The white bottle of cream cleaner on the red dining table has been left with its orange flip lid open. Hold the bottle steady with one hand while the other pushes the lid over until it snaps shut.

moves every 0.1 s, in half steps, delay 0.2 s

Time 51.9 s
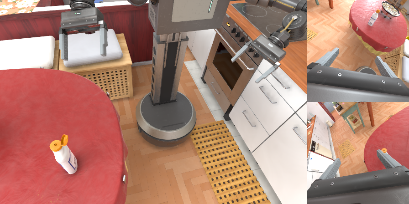C552 R452590365507556417403522507110e398553457 L589620390434565463443488581110e682596447

hold
R493510499499498502500
R482526496499496502500
R475542493499494502500e473592492
R471548492498494503500e477588500
R473546492496494505500e484556518
R478544493496494505500e489518537
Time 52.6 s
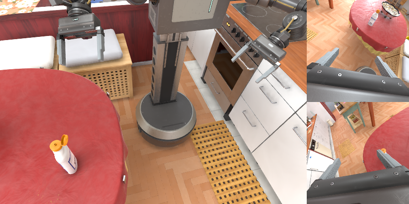C552 R449595364509555417402521504110e394564456 L589620390434565463443488581110e682596447

R472552493498492506500e494486556
R459572491498490506500e496474566
R446588488495488506500
R436598485495488506500
R434602484495486506500
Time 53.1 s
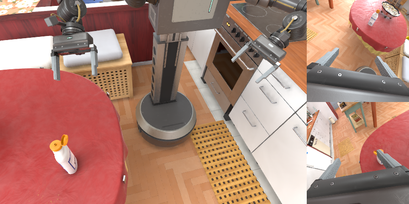C552 R442609361512553416401517496110e392568465 L589620390434565463443488581110e682596447

R436606485494486508500
R439606487493486509500
R439604487494486508500
R438602484494486508500
R438604484494486508500
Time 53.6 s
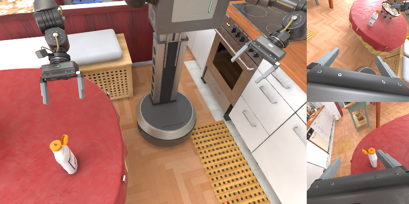C552 R426634357519550415402510484110e391572469 L589620390434565463443488581110e682596447

R441604484495486509500
R443598485495486509500
R450586486495488506500
R462566490496492505500
R474544495498496503500
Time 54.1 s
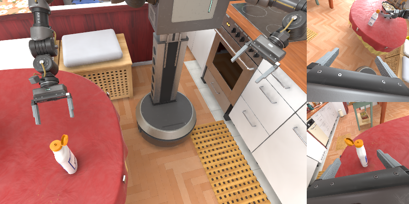C552 R411659353526548416404502472110e391581459 L588620389434565463443488581110e682596447

R487520497498498503500
hold
hold
hold
R500500500
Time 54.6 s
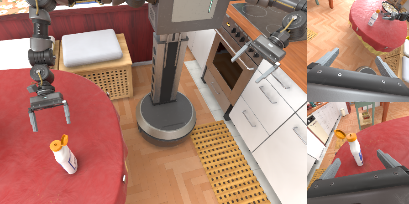C552 R407667352528547416405500468110e391588453 L589620390434565463443488581110e682596447

hold
R501504498
R507512488
R513526474
R521544458
R525556446500500500471
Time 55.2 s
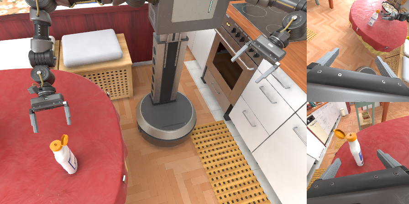C552 R408669350528546416405500468110e392590451 L589620390434565463443488581110e682596447

R530564440
R531566438
R532564441
R527556447
R521542461502500501500
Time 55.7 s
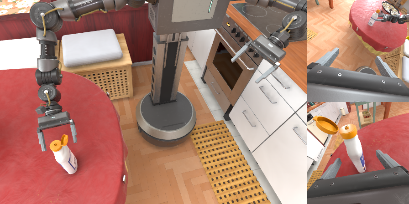C552 R414683337528546416405500468099e397602440 L588620389434565463443488581110e682596447

R513528474502500501460
R507514485500500500460
R504506495500500500467
hold
hold
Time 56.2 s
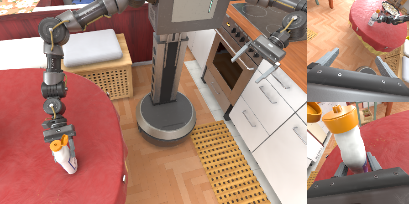C552 R418691329529547416405500468046e403613432 L589620389434565463443488581110e682596447

hold
hold
R502482501 L494502501500500500460
R508464503 L484506500500502497460
R527442508498496499500 L474512500500502497460
R551436520498492499500 L469514501500502497460
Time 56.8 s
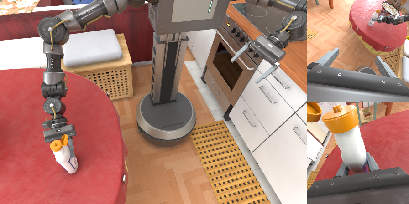C552 R418690330529548417405500468045e403612432 L588621389434565463443488581110e682596447

R580450530498488499500 L462518503499504494460
R600472538497486500500 L455522502499504494460
R610492541498484499500e500494497 L449524500499504494460
R610496541498484499500 L443526498501504493460
R611494540498484499500 L442526500501504493467
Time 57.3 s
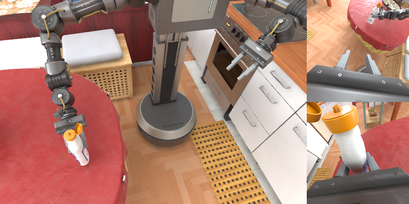C552 R435680336535547419408499460045e399604436 L578625389435568465445490583040e676597440

R611496544500484500500 L443528501499504492500
R611494544500484500500 L443526501498506493500
R611492544498484499500 L443526501501506493500
R610494541500484497500 L443526498501504493500
R610494541500484497500 L443528498501504493500
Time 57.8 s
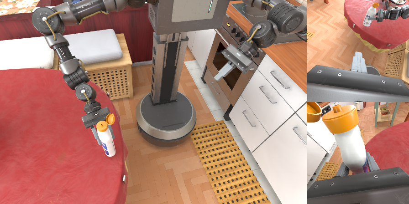C552 R462680346545548424414499449045e400605435 L564632389438572468448494585000e664598430

R609494543500484500500 L442526500498504493500
R611494544498484499500e524524470 L443526501498504493500
R611494544498484499500e527526465 L443526501501506493500
R609496543498484499500 L444526499501506493500
R609496543500482500500 L447524499501504493500
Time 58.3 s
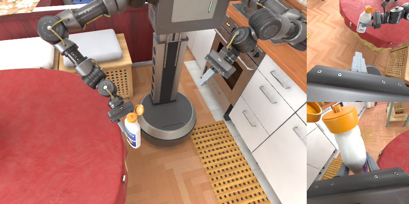C552 R488680356555547431422500438045e404610429 L549639388442575470451497587000e649599422

R608496544501484498500 L452522500499504494500
R605494542500484497500 L459518501499502494500
R594494539498486499500 L468514502498502496500
R572494529498490499500 L476510501
R549494521500492500500 L483508502498502499500
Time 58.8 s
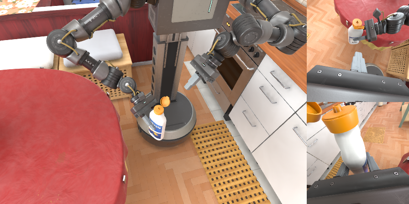C552 R514680366564547439431500428045e412619421 L537645388445579472454499589000e635600417

R526496513 L492504501
Re506496492 L496500502
hold
hold
hold
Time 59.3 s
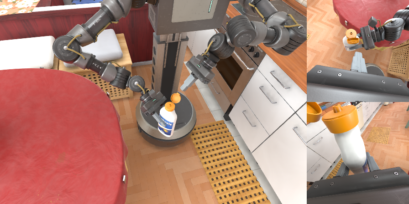C552 R523679369566547442434500425045e418623417 L534646388445579472455500589000e631600416

hold
hold
R500494503
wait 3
L490500490
L477502474
L467500464
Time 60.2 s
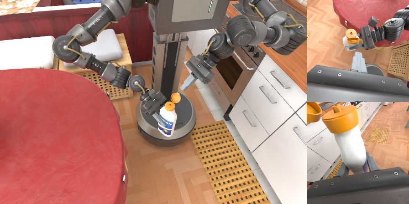C552 R523679369566547442434500425045e418622416 L534646388445579472455500589000e631600416

L464498459
L465492460500500500500
L469486465
L472484468
L474486469
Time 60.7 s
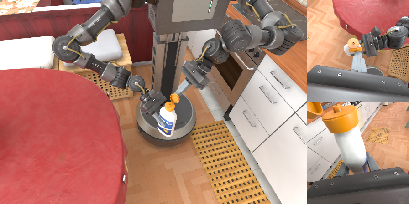C552 R523679369566547442434500425045e418622416 L527646379445579473455500589000e623599414

L474494472
L475498473
L477502477
L481504480
L487512484
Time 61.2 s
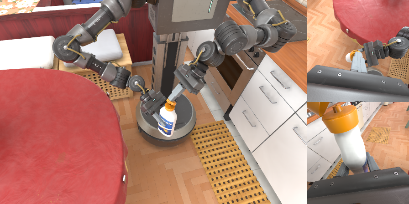C552 R523679369566547442434500425045e418622416 L520644371446579473455500589000e614595413

L492518491
L497522498
L500520500
L502520501
L502522504
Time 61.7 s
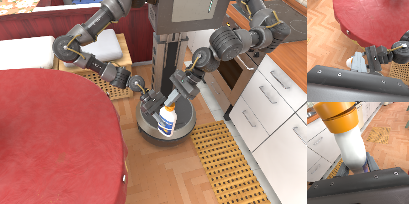C552 R523680369566547442434500425045e418622416 L517647368445579473455500589000e610596413

L502520504
L502518504
hold
hold
L505496507
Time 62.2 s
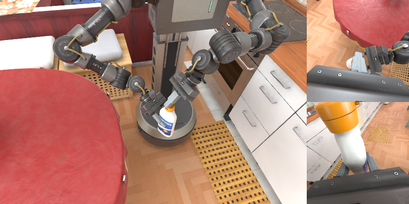C552 R523681369566548442434501425045e418622416 L517649367445578472455500589000e610598413

R496486499 L511476509502500497540
R479490494498504499500 L528454517501500498540
R455500490500506500500 L546438526501500498540
R429504480500510500500 L571438539500500500540
R407502470500514500500 L588448547500500500540
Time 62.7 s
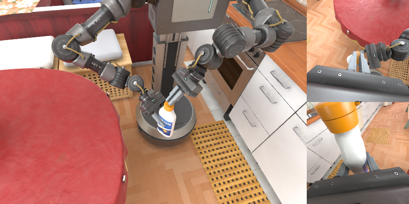C552 R521679368566546441433500426045e417622417 L520643369445579472455500589016e612595413

R393500461500516500500 L596458550500500500540
R388498458499516502500 L588462547501500498540
R385496458499516502500 L568470536501500498540
R384498459500516500500 L547478524500500500529e552470515
R383498458500518500500 L524488514e533472510
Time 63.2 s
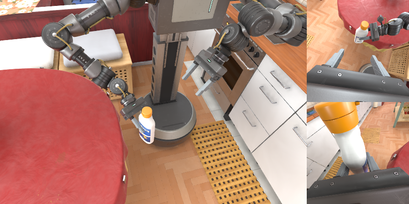C552 R498679359559547434425500434045e408614425 L540631380446579472454500589088e633590416

R383498458500518500500 L512494507
R385496458499518502500 L503500502503502500500
R385496458499516502500
R387496459499516502500
R384496459500518500500
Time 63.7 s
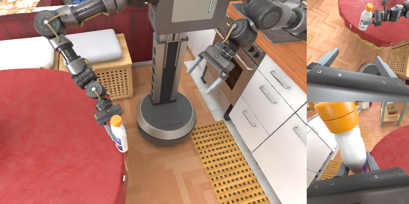C552 R469679349548547426416500445045e401607433 L545629382446579473455500589110e640585418

R387496459498518499500e494486508
R383494458497518500500e497486500
R385494458499516502500e500494497
R387496459499516502500
R392504463500516500500
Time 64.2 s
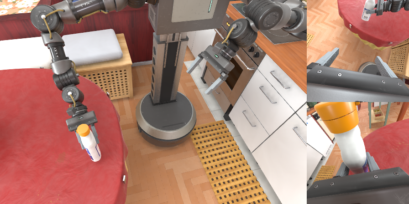C552 R441680338538547420410500457045e399603436 L545629382445579473455500589110e640585418

R402514466500514500500
R433534478499510502500
R466550488499506502500
R493548499
R499532502
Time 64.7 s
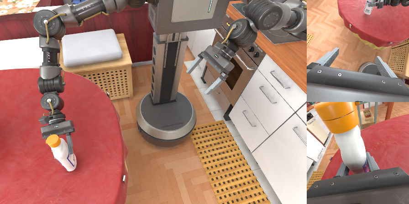C552 R418685330529547417406500467045e401606434 L545629382446579473455500589110e640585418

R502512504
hold
hold
hold
hold
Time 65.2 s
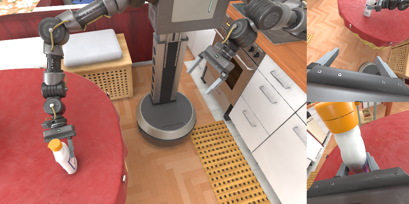C552 R418691330528547416405500468045e403612431 L545629382445579473455500589110e640585418

R502502501500500500540
R500502503500500500540
R499502504500500500540
R499500507500500500540
R495492519500500500540
R488480534500500500529
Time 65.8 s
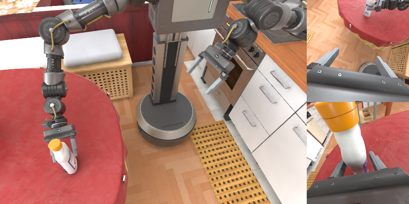C552 R418691330528547416405500468074e403612431 L545629382445579473455500589110e640585418

R479466555
R476454573502500501500
R473442583506500502500
R472432580510498503500
R476428573515498504500
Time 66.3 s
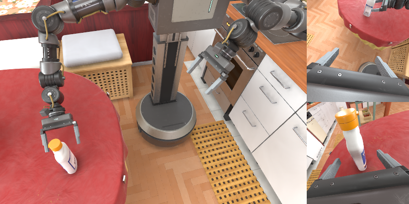C552 R414684342528548417405499468110e398604439 L545629382445579473455500589110e640585418

R480430564515498504500
R487444546513500503500
R491460531510500503500
R493478515
hold
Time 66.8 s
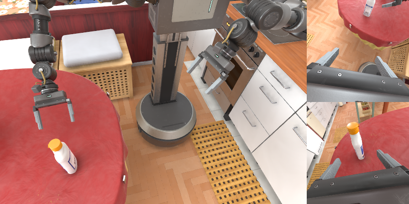C552 R409669357526557422405500468110e391585455 L545629382445579473455500589110e640585418

hold
hold
R502500501
hold
hold
hold
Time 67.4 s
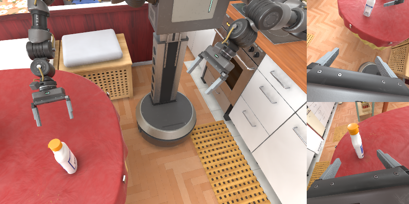C552 R408667358526559423405500468110e391582458 L545629382445579473455500589110e640585418

hold
hold
hold
hold
hold
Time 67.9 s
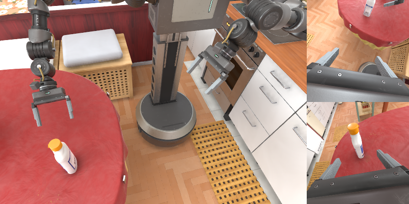C552 R408667359526559423405500468110e391582458 L545629382445579473455500589110e640585418

hold
hold
hold
hold
hold
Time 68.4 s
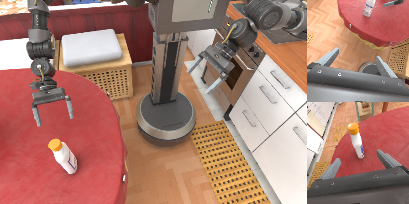C552 R408667359526559423405500468110e391582458 L545629382445579473455500589110e640585418

done
